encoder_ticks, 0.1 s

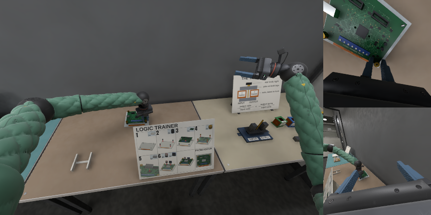R joints 26 42 1 105 -71 63 -57, 793 -370 477, 46 89 -7, 87 -43 23, 110. L joints 71 36 -94 91 -107 74 83, 802 148 40, 0 -1 -100, 43 -90 1, 22. Torso joints 802. Base. Camera 148 1 767, 74 3 -68, 4 -100 0
2348,2530,2064,3247,1241,2764,1397,110,2852,2462,976,3079,835,2890,2989,22,802,0,0,2048

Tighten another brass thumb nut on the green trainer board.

2347,2530,2064,3246,1241,2764,1397,110,2828,2463,1008,3080,817,2911,3309,22,802,0,0,2048
